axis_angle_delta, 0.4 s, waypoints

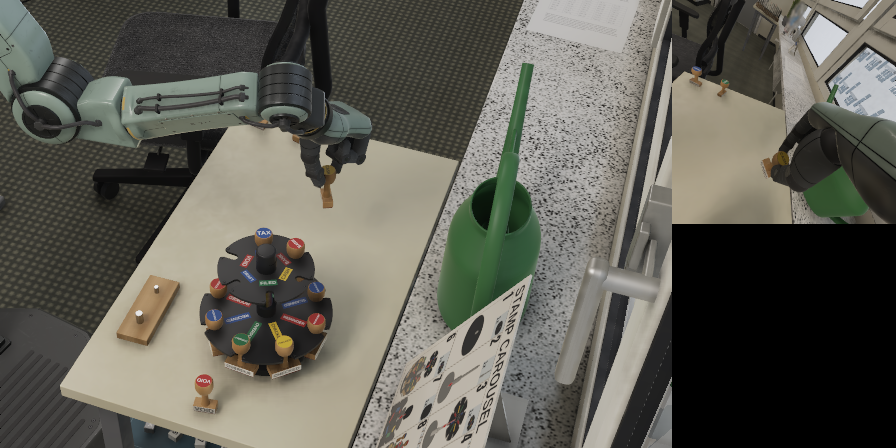R 601 282 933, -1 1 -100, 23 97 1, 10, tips 19 35 149, 21 75 150, 8 54 76, -13 52 67. Camera 1156 -827 2032, -31 64 -70, 88 47 4

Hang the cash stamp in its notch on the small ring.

position: 8.3 -13.0 0.0; rotation: -0.01 -0.02 -1.00 27.7; gripper: 0.0; thumb: 0.1 1.0 -0.2; index: 0.1 -1.1 -0.3; middle: 0.0 -0.1 0.1; ring: 0.0 0.0 0.0
